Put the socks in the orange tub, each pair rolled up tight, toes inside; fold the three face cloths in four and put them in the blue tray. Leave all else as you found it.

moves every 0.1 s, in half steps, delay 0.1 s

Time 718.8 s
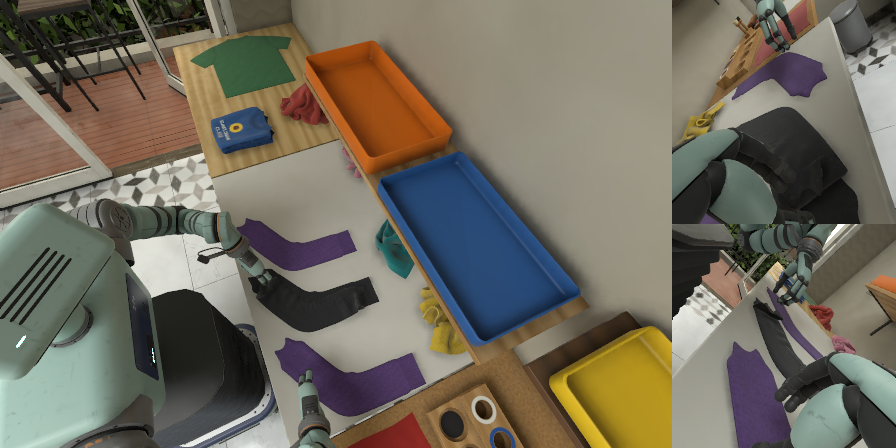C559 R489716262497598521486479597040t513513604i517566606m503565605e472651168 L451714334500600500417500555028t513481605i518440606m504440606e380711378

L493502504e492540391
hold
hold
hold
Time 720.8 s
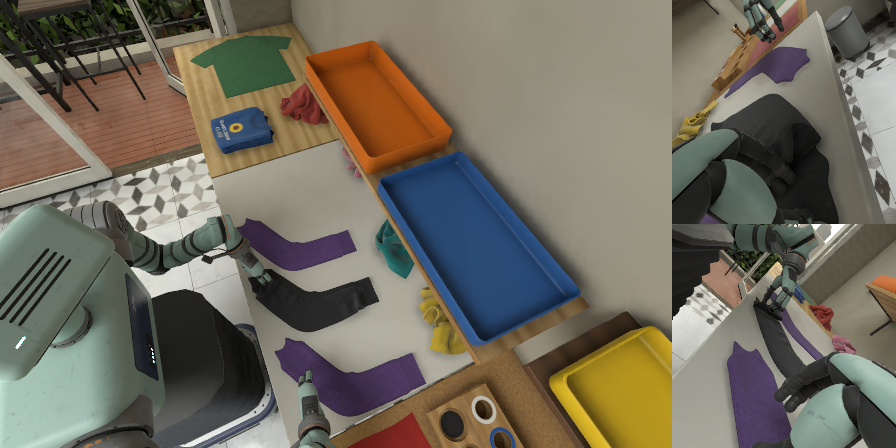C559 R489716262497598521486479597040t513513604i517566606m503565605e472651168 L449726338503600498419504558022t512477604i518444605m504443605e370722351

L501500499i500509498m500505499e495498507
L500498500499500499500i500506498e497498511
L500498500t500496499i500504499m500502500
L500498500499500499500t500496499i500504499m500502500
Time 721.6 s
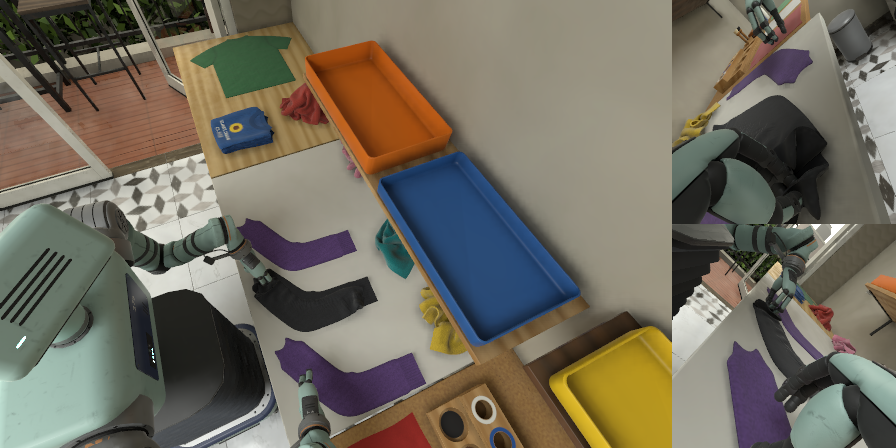C559 R490716262497598521486479597040t513513604i517566606m503565605e472651168 L450726337505600496419506558000t514464601i518452604m504451604e370722352

L500498497
hold
Lt501492497i500508497m500503499
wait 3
L501486499507500510500
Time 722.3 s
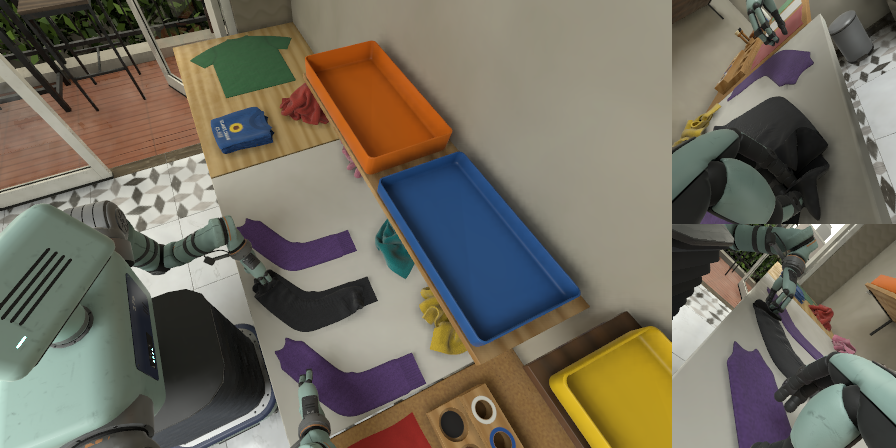C559 R490716262497598521486479597040t513513604i517566606m503565605e472651168 L451726336505600496419507558000t514464602i518452604m504453604e370722351

L504474496515500522500
L510474493519500526500
L513478491519500526500
L513480491520500528500
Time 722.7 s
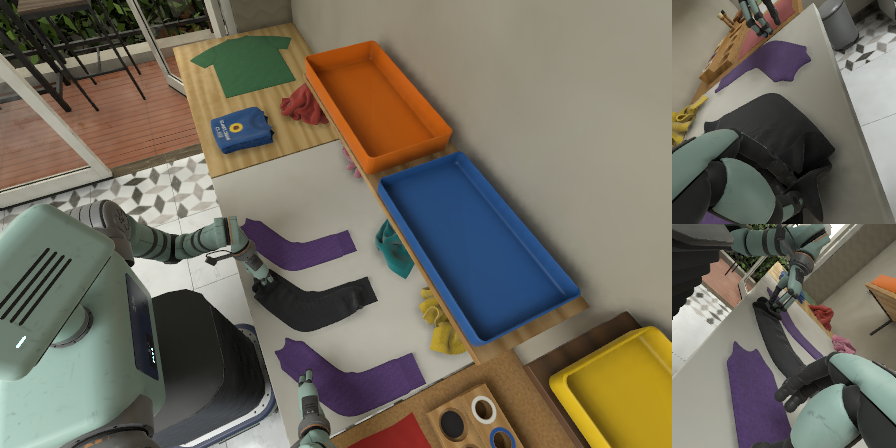C559 R490716262497598521486479597040t513513604i517566606m503565605e472651168 L452722336492600505419491558000t514464602i518452604m504453604e381720361

L513482491520500528500t500491497e595436589
L515488489519500526500e591424582
L515494489516500526500e585426561
L513496488514498525500i499509497e579434536
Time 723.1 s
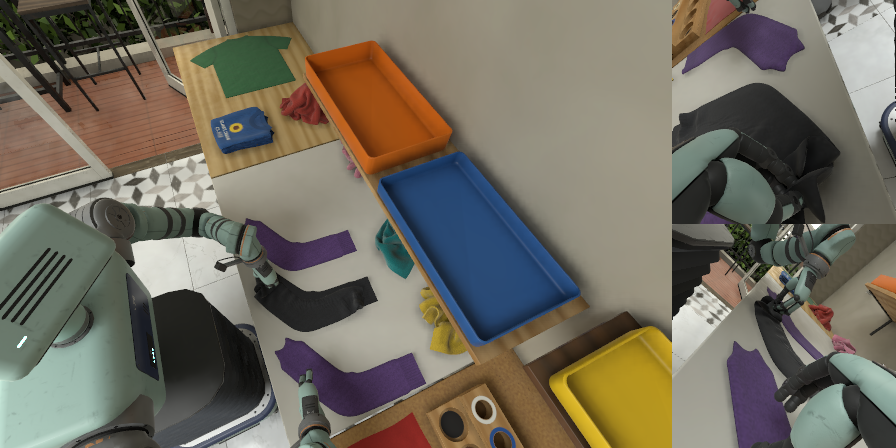C559 R490716262497598521486479597040t513513604i517566606m503565605e472651168 L455719334472594521424465555000t514464602i518452604m504453604e402707378

L515498487516498523500m500503499e577434522
L516498488516500523500e576432512
L516498488514500525500
L518502487516500526500t501490496
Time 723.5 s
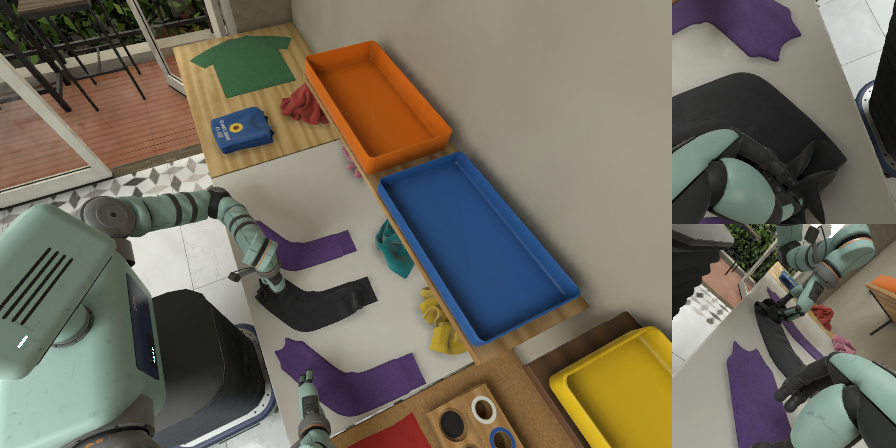C559 R490716262497598521486479597040t513513604i517566606m503565605e472651168 L458719331455583533432445549000t514464602i518453605m504454604e419691384

L519506485519500526500
L519508485519500526500
L516508485517500525500e555456466
L509504492511500515500e534470477
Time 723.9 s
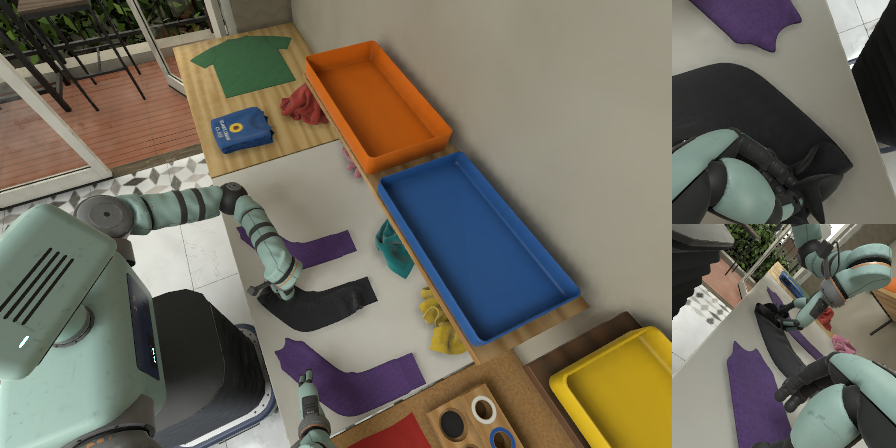C559 R490716262497598521486479597040t513513604i517566606m503565605e472651168 L462720329439567544446425539000t514464602i518453605m504454604e434680379

Le509490492
hold
hold
hold
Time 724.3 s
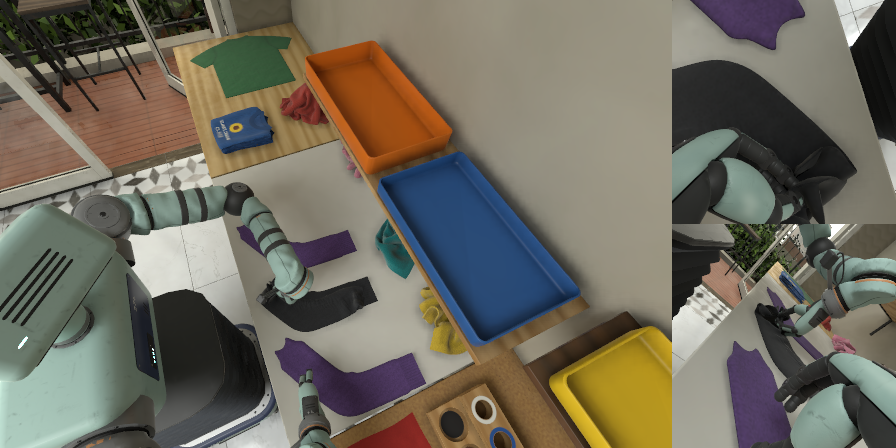C559 R490716262497598521486479597040t513513604i517566606m503565605e472651168 L463721328435560547451420535000t514464602i518453605m504454604e438676376

hold
L503500497
L506502495
Lt500494498i500507498m500501500
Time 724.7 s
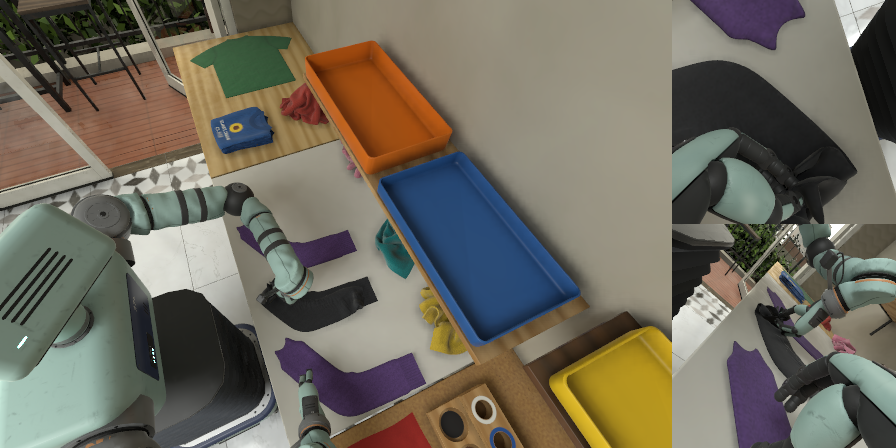C559 R490716262497598521486479597040t513513604i517566606m503565605e472651168 L463721327435560547451420535000t514464602i518453605m504454604e438676376

L497494500t499503501i500500499m500497501
L494492503t499509502i500495500m500494501
L494492503i500496501m500495501
L494492503t500512501i500491501m500492501
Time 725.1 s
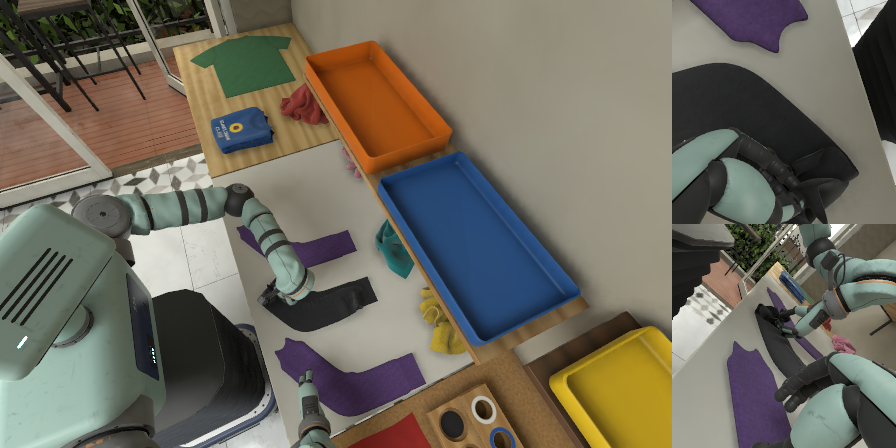C559 R490716262497598521486479597040t513513604i517566606m503565605e472651168 L464721327435560547451420535003t513467603i518452604m504451604e439676375

L497490503t500505501i500497501m500497501
L504488496t500508500i500493500m500493500
L513484491t500502500i500499500m500498500
L518484487t500506500i500494500m500493500
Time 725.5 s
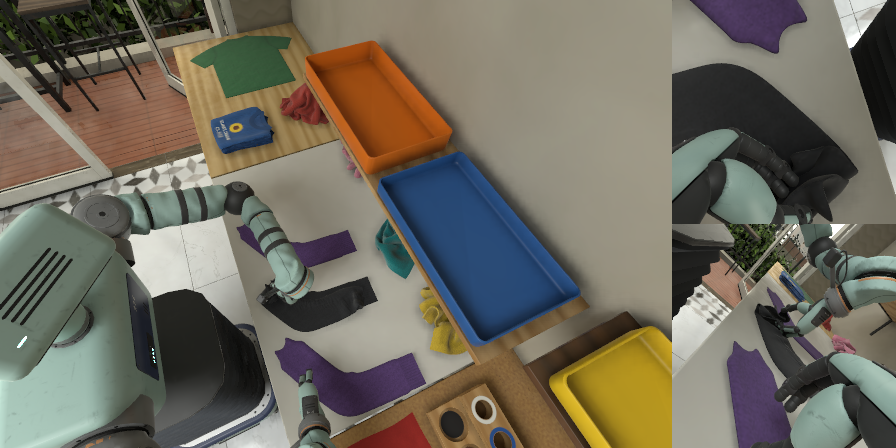C559 R490716262497598521486479597040t513513604i517566606m503565605e472651168 L464719327435560547451420535019t513477605i518445606m504445605e439675375

L515484487499500499500t500501500i500499500m500499500
L503482497491500487500t500506500i500493500m500494500
L491480508481500474500t500501500i500499500m500499500e463532534
L484480512477500469500t500507500i500494500m500494500e450544537
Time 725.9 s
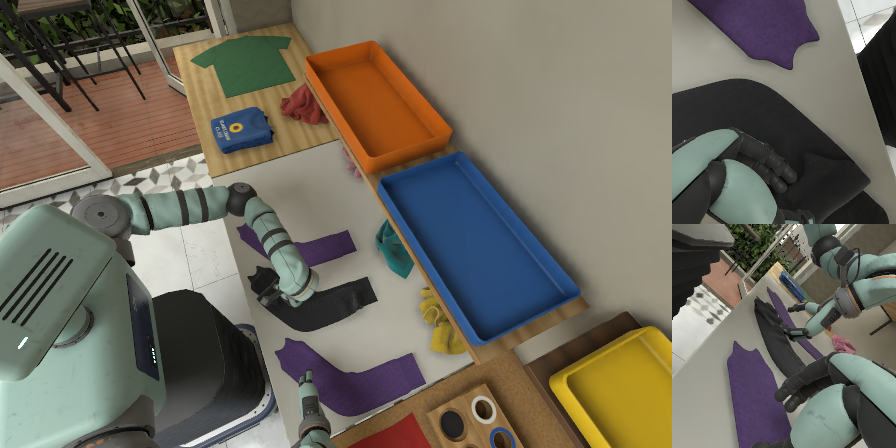C559 R490716262497598521486479597040t513513604i517566606m503565605e472651168 L467716324438564545448423538028t513481605i518440606m504440605e440673375

L483480511477500469500t500502500i500499500m500499500e448546532
L485482511480500469500t500507500i500494500m500494500
L484484509480500469500t500501500i500499500m500499500
L485490508479500471500t500506500i500494500m500494500
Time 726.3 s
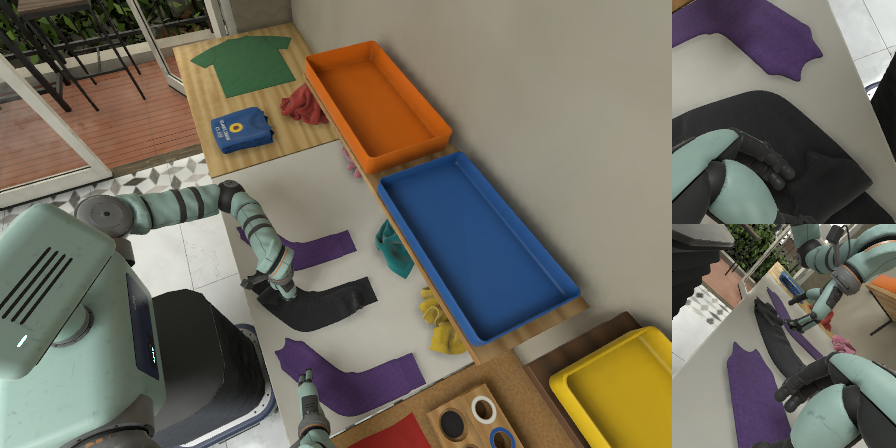C559 R489716262497598521486479597040t513513604i517566606m503565605e472651168 L465713326455583532432445549037t512485605i518436606m504436605e429683382

L485496508479500471500t500501500i500498500m500499500
L485498508479500471500t500507500i500493500m500494500e424572491
L487500509479500471500t500502500i500499500m500499500
L487500509479500471500t500506500i500495500m500494500
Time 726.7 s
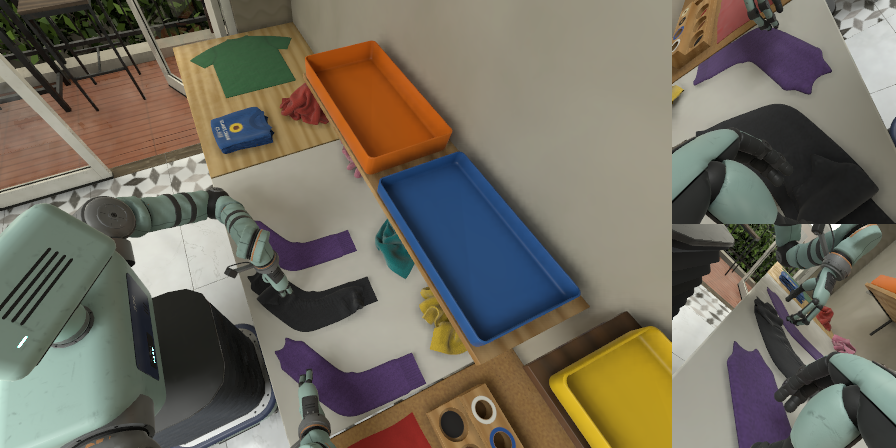C559 R490716262497598521486479597040t513513604i517566606m503565605e472651168 L463712327476596517423471556046t512490605i518431606m504432606e414696384

L485500508480500469500t500502500i500498500m500497500
L485500508480500469500t500505500i500495500m500495500
L485502508480500472500e413548461
L487502509480500472500t500504500i500496500m500497500e413544455
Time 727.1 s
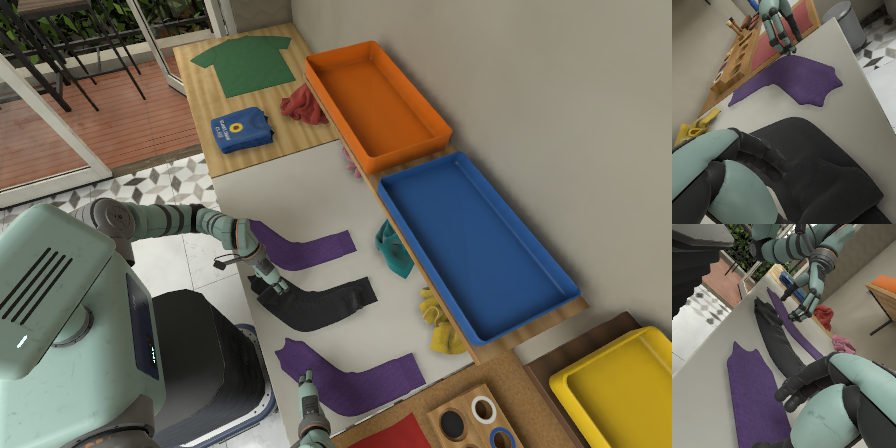C559 R490716262497598521486479597040t513513604i517566606m503565605e472651168 L461713329498600500419498559055t512494605i518427606m503427606e395709379

L488500508482500471500
L491500505489500483500
L496500501497500494500
Lm500499500
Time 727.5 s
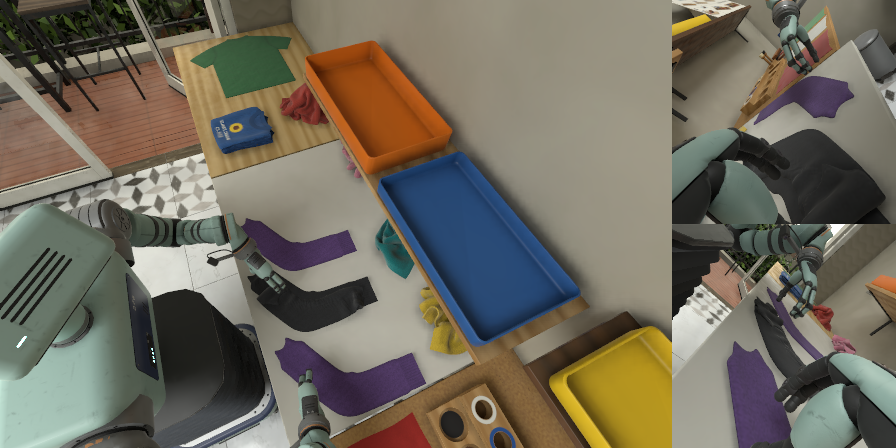C559 R489716262497598521486479597040t513513604i517566606m503565605e472651168 L460713330516598488421521557062t512498605i518423606m503424606e379716371

hold
L499498499501500501500
L503502494508500512500t501497500m500502500
L508506490515502522500t501499500m500501500
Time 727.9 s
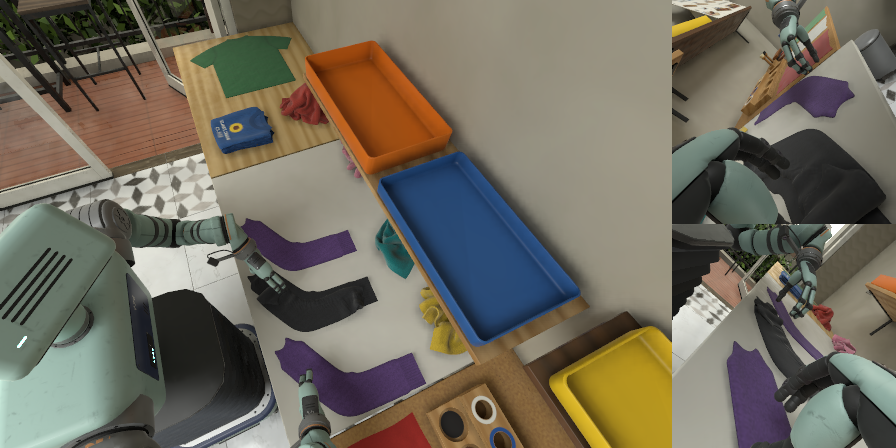C559 R490716262497598521486479597040t513513604i517566606m503565605e472651168 L460714330516598488421520557062t512498605i518423606m503423606e379716371

L510508491519502526500t500498500
L512508489520502528500t500493500i499504500m500503500
L510508488519502526500t500501500i500498500m500500499
L509508489517502525500t500495500i500502500m500502500
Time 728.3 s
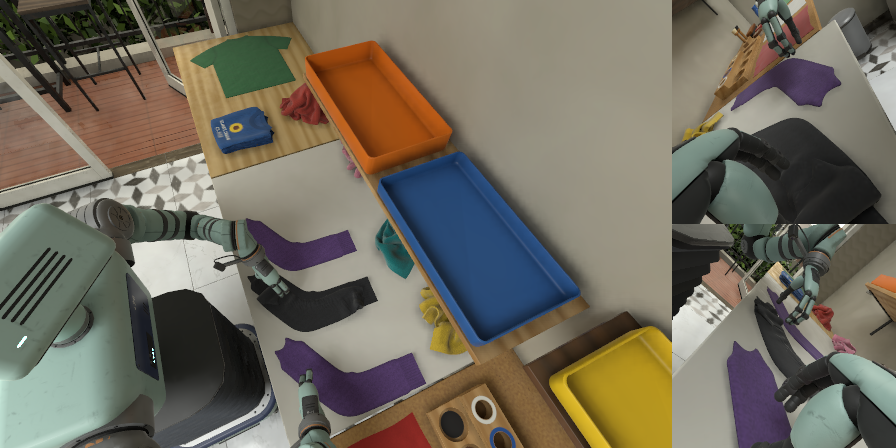C559 R490716262497598521486479597040t513513604i517566606m503565605e472651168 L462716328498600501420497559058t513495605i518424606m503425606e394711376

L502512496511500515500t500504500i500500499m500498500e534488499
L496518501504500504500m500499500e498508489
L493522504e481514488
L493520504i500499500e481512491
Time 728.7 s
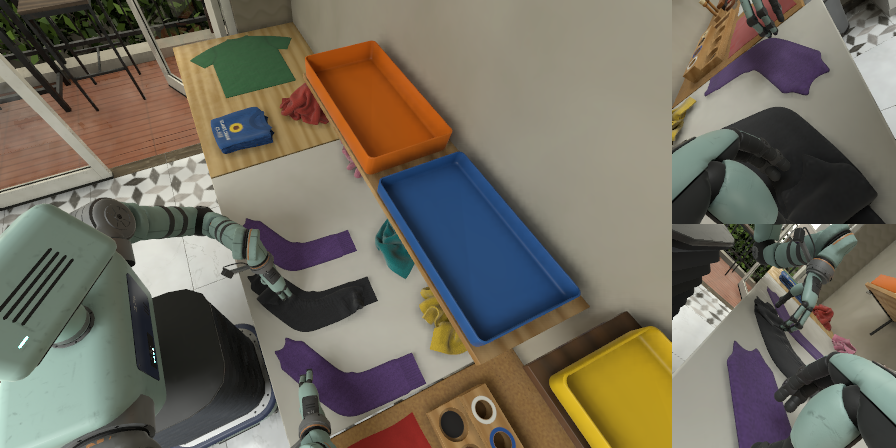C559 R490716262497598521486479597040t513513604i517566606m503565605e472651168 L463720327486598510421482559058t513495605i518425605m503425605e402708377

L487510506e479508498
L483502511
L478498515
L477498516
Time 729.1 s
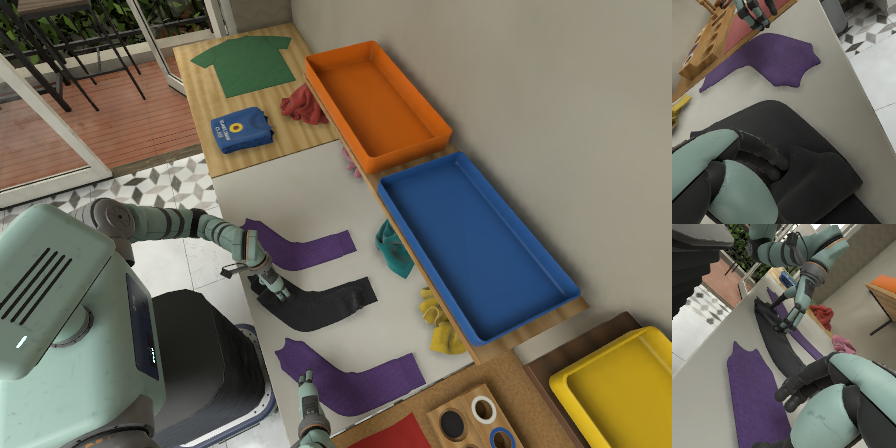C559 R490716262497598521486479597040t513513604i517566606m503565605e472651168 L460723328486599510421483559060t513497605i518424605m503425605e397710377

L478498515
L479496516
L479496516
L480498513
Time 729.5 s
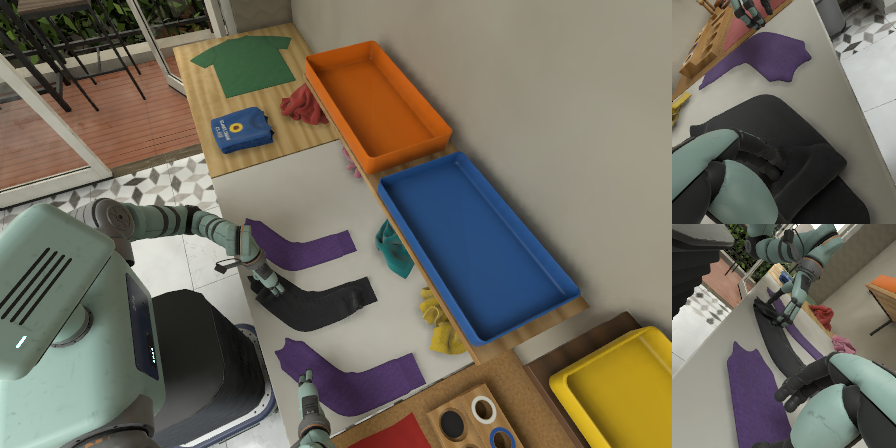C559 R490716262497598521486479597040t513513604i517566606m503565605e472651168 L456723332486599510421483559060t513497605i518424605m503425605e392709379

L480498513
L478498515
L478498515e477502505
L478498515e479502503
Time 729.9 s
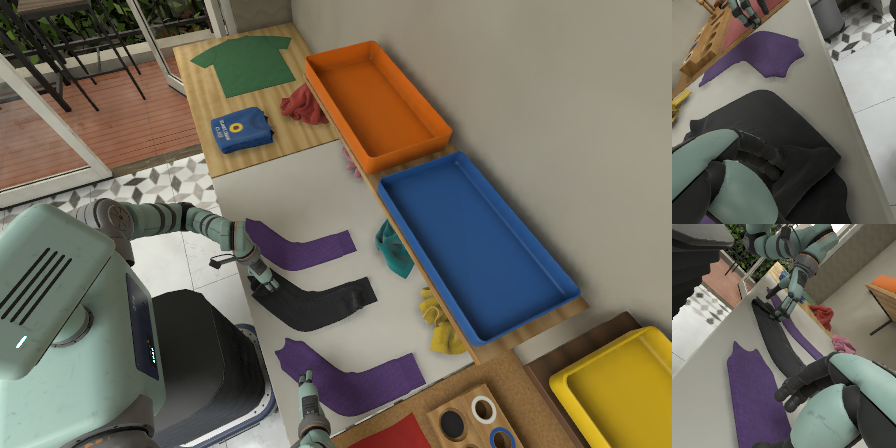C559 R490716262497598521486479597040t513513604i517566606m503565605e472651168 L452723335486599510421483559060t513497605i518424605m503425605e387708382

L478498515e478498506
L481496515e478494509
L484488512e488490511
L487480509
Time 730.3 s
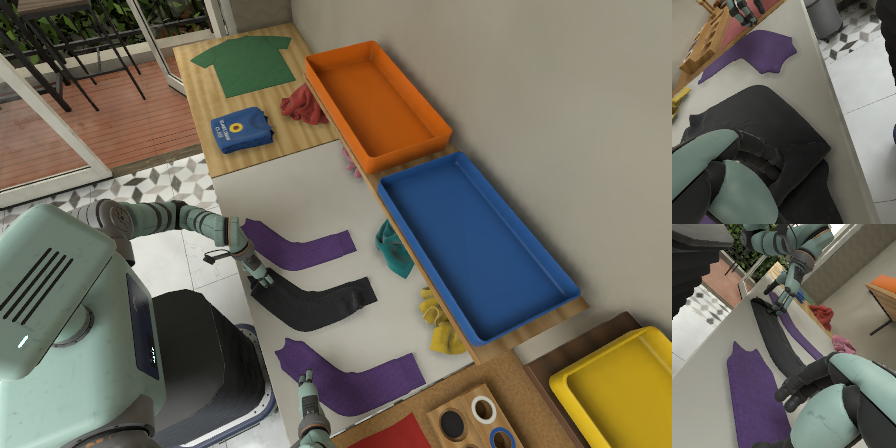C559 R490716262497598521486479597040t513513604i517566606m503565605e472651168 L448723338486599510421483559060t513497605i518424605m503425605e381708383

L488478508
L490480504
L494486503
hold
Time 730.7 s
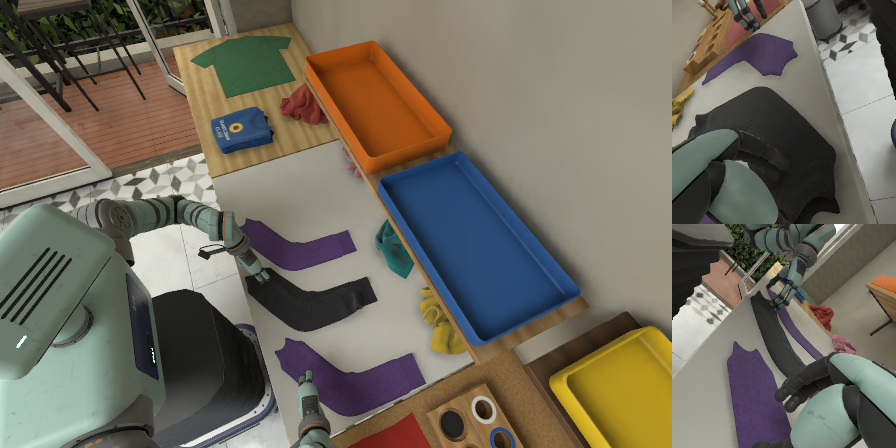C559 R490716262497598521486479597040t513513604i517566606m503565605e472651168 L445719340486599510421483559060t513497605i518424605m503425605e381705387

hold
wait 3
Lt500501500i500501500
L499500501497500497500t500499500
L500502500496498493500t500497500i500504500m500502500
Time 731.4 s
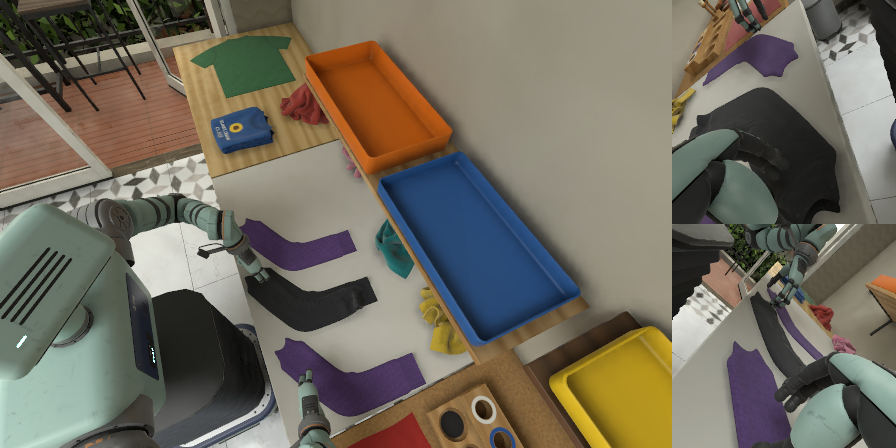C559 R490716262497598521486479597040t513513604i517566606m503565605e472651168 L445718340486599510421483559060t513497605i518424605m503425605e381705387

L501502499495498491500t500500499i500503500
L500504497496500493500t500495500i500506500m500505500
L501504499496500493500i500506500m500505500
L501504499493498493500t500493500m500505500e480518475
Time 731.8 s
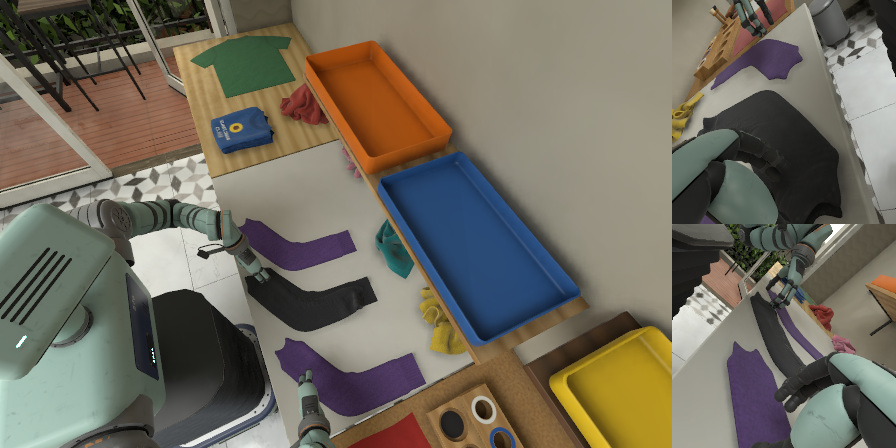C559 R489716262497598521486479597040t513513604i517566606m503565605e472651168 L446720339492599506420490559053t513494605i518429605m503428605e377708384

L500504497493498493500t500496500i500505500m500505500
L500504497495500491500t500495500i500505500m500505500
L501504499496500493500t500496500i500505500m500505500
L501504499496500493500t500494500i500505500m500505500
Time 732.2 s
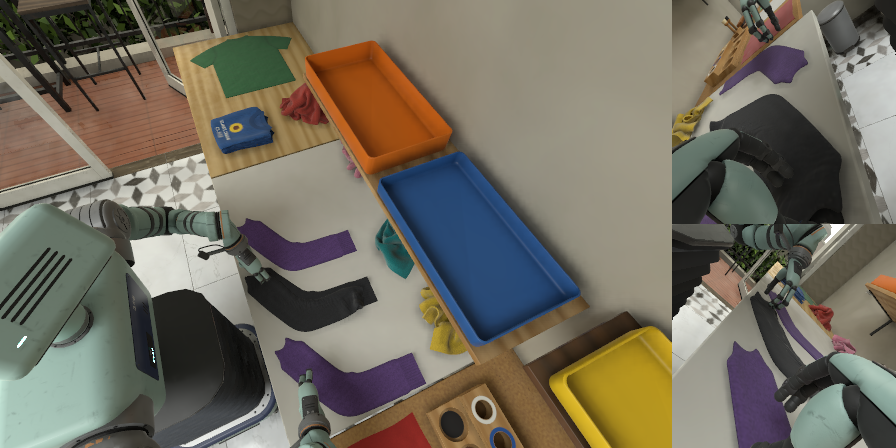C559 R490716262497598521486479597040t513513604i517566606m503565605e472651168 L447721339497600502419497559041t513489605i518436605m504434605e373711379

L501502499495500491500t500494500i500505500m500505500
L501504499495498491500t500496500i500505500m500505500
L499506499t500496500i500503500m500505500
L497508500499500499500t500499500i500501500m500501500
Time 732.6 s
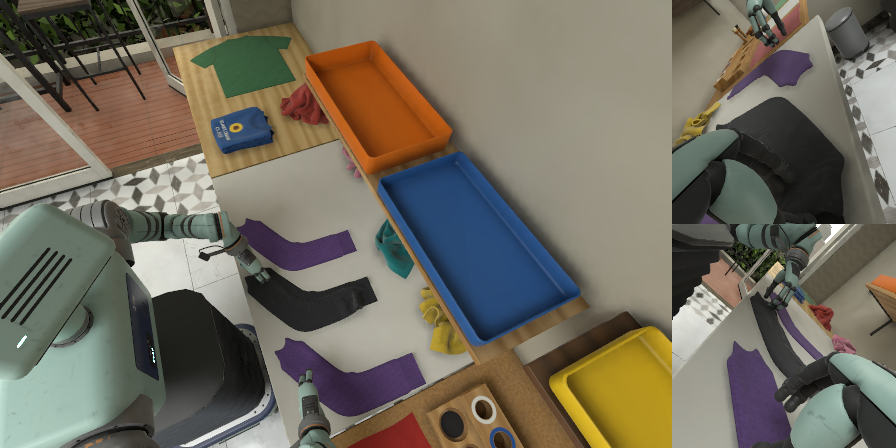C559 R490716262497598521486479597040t513513604i517566606m503565605e472651168 L448722338503600498419504558030t513483605i518442605m504440605e369713375

L500508500499500499500t500493499i500504500m500501500
L499508501499500499500t500498500i500501500m500501500
L497508500t500495499i500502499
L497508500499500499500t501491498i500506498m500505499
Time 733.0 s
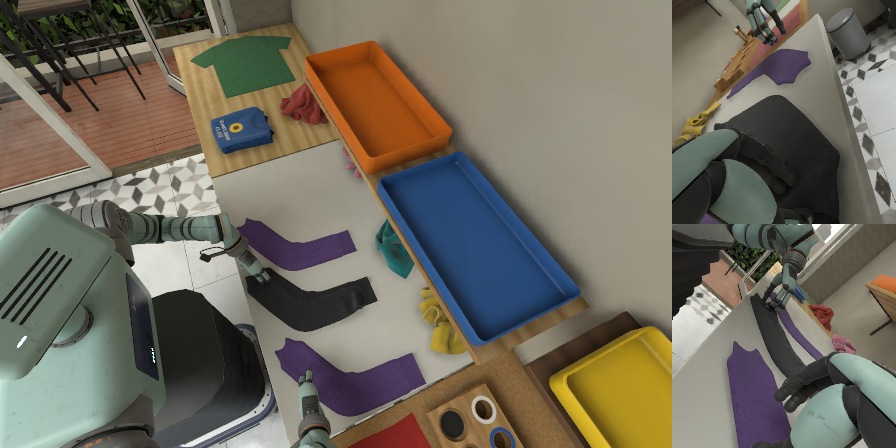C559 R490716262497598521486479597040t513513604i517566606m503565605e472651168 L448725338504600497419505558023t513479604i518444605m504442605e366714373

Lt501489498
Lt501491498i500506499m500504499
L499500499499500499500t500491497i500507498m500504499
Lt500493498i500506499m500504500
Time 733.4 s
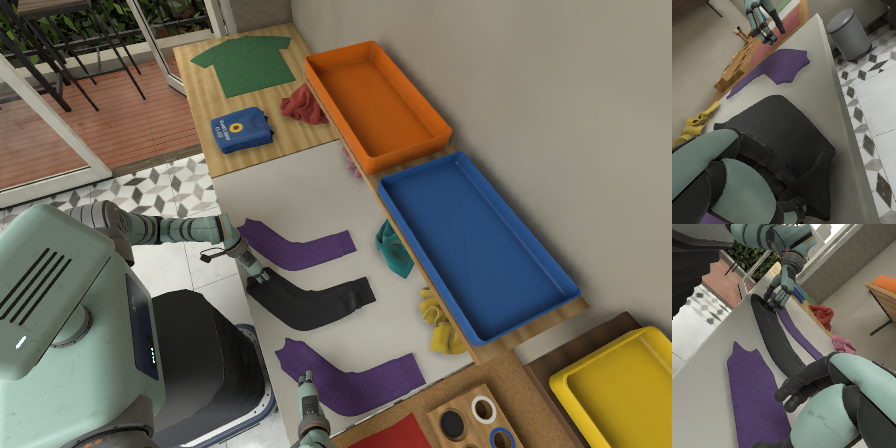C559 R490716262497598521486479597040t513513604i517566606m503565605e472651168 L448726338504600496419506558008t514469602i518450604m504447604e365714372

L500500500497500497500t500494498i500506499m500503500
Lt501494498m500503500
L500498500499500496500t501493498i499506499m500503500e496506487
L501500499499500496500i499506498
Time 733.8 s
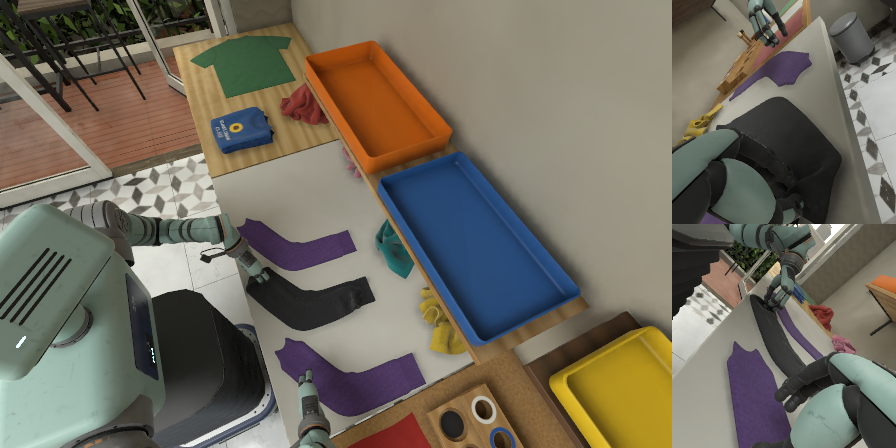C559 R489716262497598521486479597040t513513604i517566606m503565605e472651168 L448726338506600495419508558003t514467602i518452604m504450604e364715371

L501500499497500497500t501492497i499507498m500503499
L500500500497500497500t501491497m500503499
L500500500497500497500i500507498m500503499
L499500499497500497500
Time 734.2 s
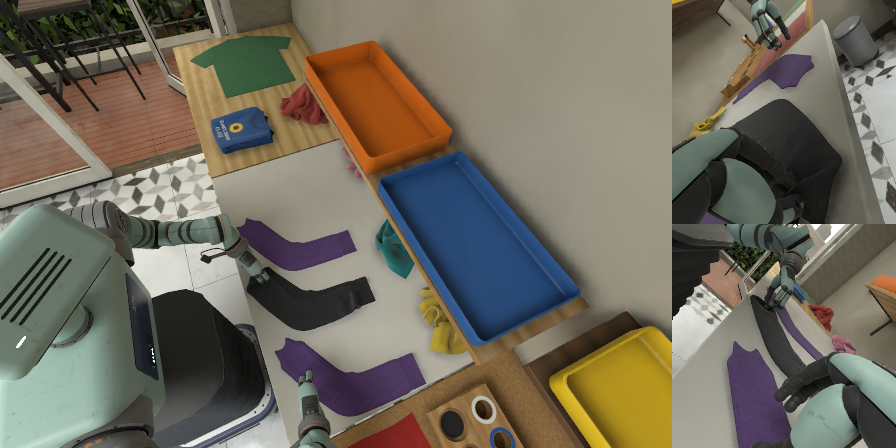C559 R490716262497598521486479597040t513513604i517566606m503565605e472651168 L449726337509599493419511558002t513467602i517453604m504452604e363716369

L499500499t501490496i500508497m500503499
L501500499499500496500
hold
hold
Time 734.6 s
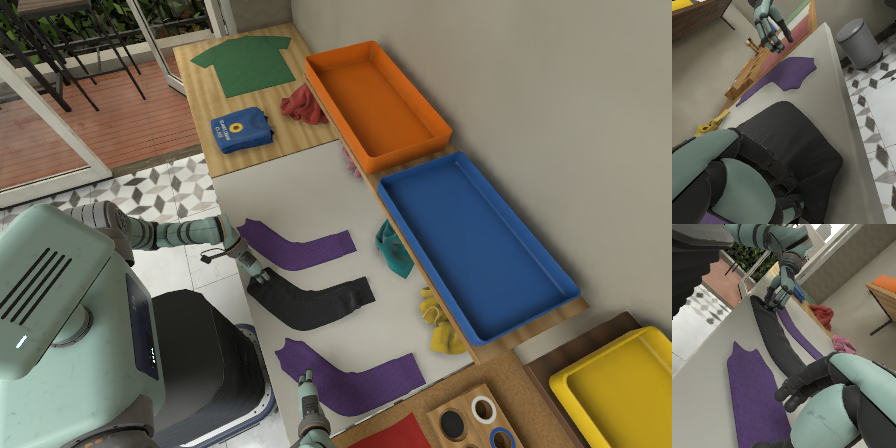C559 R490716262497598521486479597040t513513604i517566606m503565605e472651168 L449726337512599492420514558002t513467602i517453604m503452604e362716368

hold
Lm500503499
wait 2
Rt504502501i500503500m500501500
Rt524513499i501518498m500511502
Rt541532489i503534491m500533500
Rt541549474i504546480m500550490
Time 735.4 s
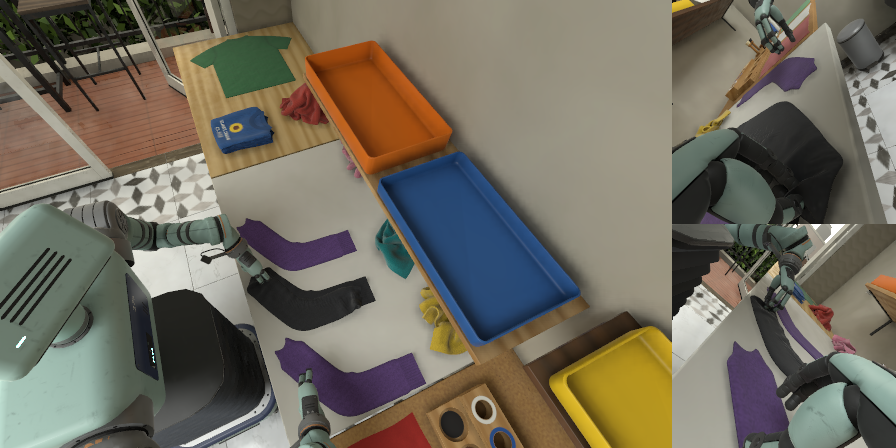C559 R490716262497598521486479597042t527519605i518576605m503572607e472651168 L449726337512599492420514558002t513467602i517453604m503452604e362716368

Rt519557463i504536479m501548481
Rt495548466m501531481
Rt487528479i501508492
Rt490511493i501502499m500504497
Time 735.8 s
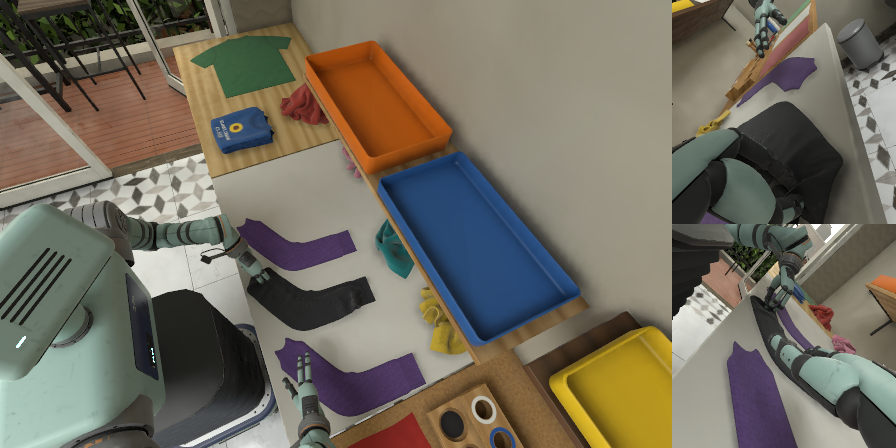C559 R490716262497598521486479597029t557580566i522617584m504625590e472651168 L449726337512599492420514558002t513467602i517453604m503452604e362716368

Rt496498504i501495505m500484512
Rt493491512i502484514m500435515
Rt486485514i502482514m501410484
Rt481485511i501481512m501428453
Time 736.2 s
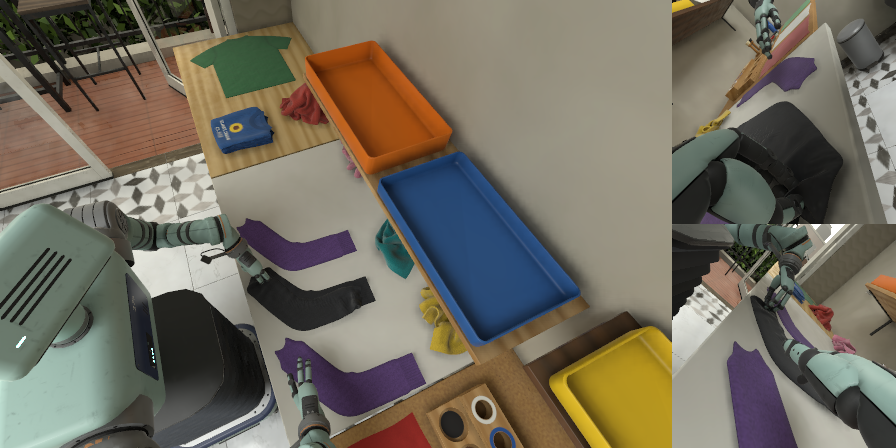C559 R490716262497598521486479597005t546580571i524610592m504586606e472651168 L449726337512599492420514558002t513467602i517453604m503452604e362716368

Rt484489505m501468452
Rt490494502i500491504
Rt497497500
Rt499498501i500498501m500501497
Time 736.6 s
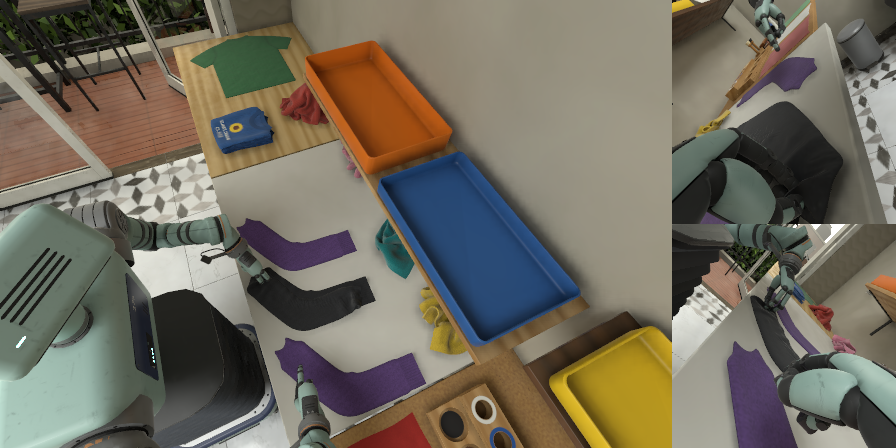C559 R490716262497598521486479597000t528567579i524594601m505533556e472651168 L449726337512599492420514558002t513467602i517453604m503452604e362716368

R487498512500502500500t500498500 L499496499504500507500
R466500534m500500499 L500490497513500520500
R450502549497504500500 L504488496517502528500
R447502554 L507488496516502532500
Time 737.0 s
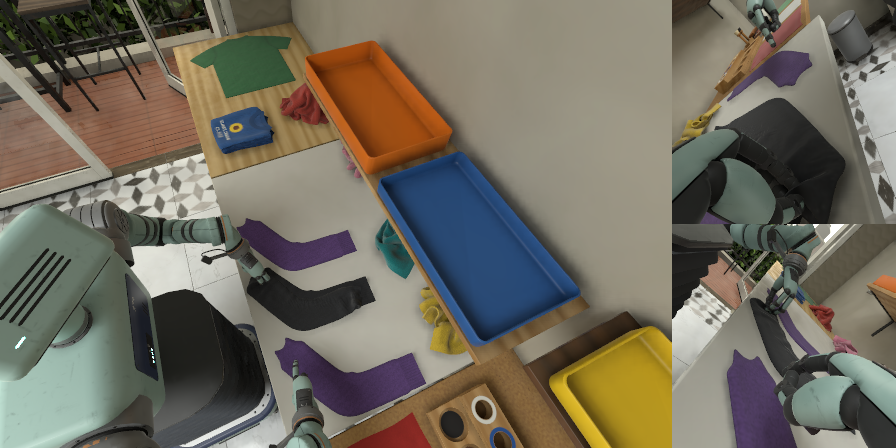C559 R485717267497598520487479597000t528565579i524592602m505534554e473653169 L449725337502600498419503559001t513467602i517453604m503452604e367715371

R447500554500504500500 L507490496514500533500
R445498553500504500500 L506492497513502532500e585468539
R444500551500504500500 L506492497511502530500e581464532
R445500553500504500500 L506492495513502532500e581456532
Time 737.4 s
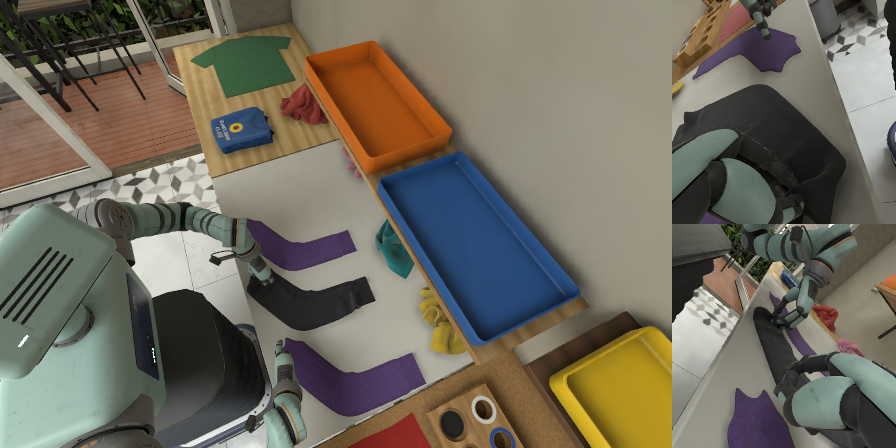C559 R474717279498598519490480598000t528565579i524592602m505534554e478663175 L450723336478597509422477559001t513467602i517453604m503453604e386709382

R448500553500504500500 L507494493514502530500
R448500553500504500500 L509496495513502529500
R445500553499504499500 L506496495511502527500
R445500553497506500500e495580572 L506498495510504526500t501489496
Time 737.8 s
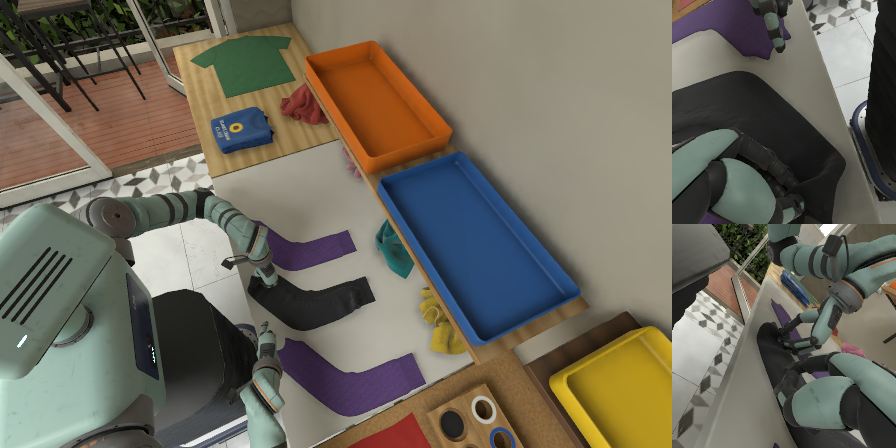C559 R462718291499598519493481598000t528565579i524592602m505534554e480680186 L452723335457588520431454556001t513467602i517453604m503453604e404699388

R448500553e491574576 L506498495510504526500
R447500551500504500500e489564577 L506498495511504527500
R447500551500504500500e486556580 L506500495513504526500m500503499
R447500551500504500500 L506500495513504526500
